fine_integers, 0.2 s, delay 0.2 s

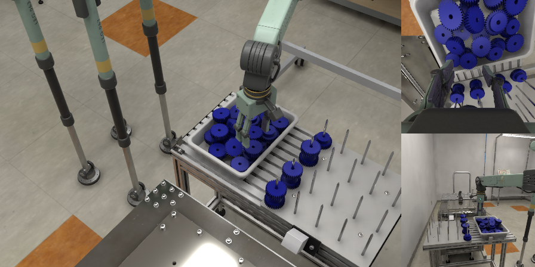R 610 -223 122, 0 0 -100, 53 85 0, 61. Base. Camera 834 -974 1016, -30 59 -75, 91 40 -4
60977,-22287,12159,8604,30207,0,6102,0,0,0

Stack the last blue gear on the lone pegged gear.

60989,-22219,8675,8613,30206,-2,6103,-5,2,0
